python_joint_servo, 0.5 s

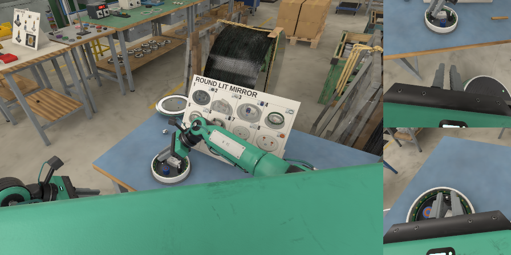R joints 46 13 -52 57 -93 57 -68, 702 20 47, 9 77 -64, 99 -11 0, 16. L joints 20 62 -47 119 -109 38 -21, 496 206 123, 37 -64 -67, -86 -50 0, 13. Torso joints 740. Base. Camera 83 -36 686, 77 -8 -63, -12 -99 -2
right.servo_j([0.799, 0.220, -0.902, 0.994, -1.620, 0.999, -1.193])
right.gripper.move(0.016)
left.servo_j([0.356, 1.078, -0.819, 2.074, -1.904, 0.660, -0.367])
left.gripper.move(0.013)
torso.move(0.740)
base.move(0.000, 0.000, 0.000)

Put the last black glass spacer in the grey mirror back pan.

right.servo_j([0.793, 0.206, -0.901, 0.957, -1.613, 0.991, -1.227])
right.gripper.move(0.001)
